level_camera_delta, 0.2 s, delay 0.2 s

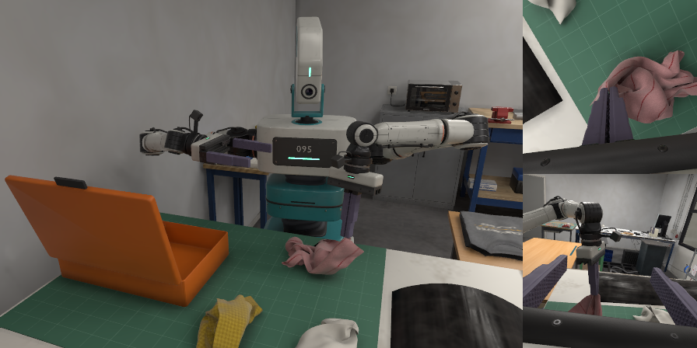R -15 296 959, 91 3 -42, -42 0 -91, 126. L 218 488 882, -11 99 -14, -77 1 64, 2. Base. Camera 629, 0 34 94, 100 1 0

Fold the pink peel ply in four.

L490452502490508511504 B500500500
